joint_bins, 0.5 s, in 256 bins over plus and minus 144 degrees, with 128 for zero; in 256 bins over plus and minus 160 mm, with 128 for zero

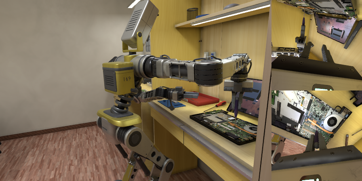R joints 90 108 -87 117 92 -93 167, 265 -487 125, 0 0 -100, 38 -93 0, 13. L joints 32 -3 -89 109 -34 -42 61, 260 -273 140, 46 -89 0, 89 46 0, 36. Torso joints 310. Base. Camera -572 -837 399, 58 78 -22, 80 -60 -5

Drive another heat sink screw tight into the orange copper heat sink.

128 128 129 128 128 127 117 1 128 128 128 128 128 128 128 83 128 128 128 128
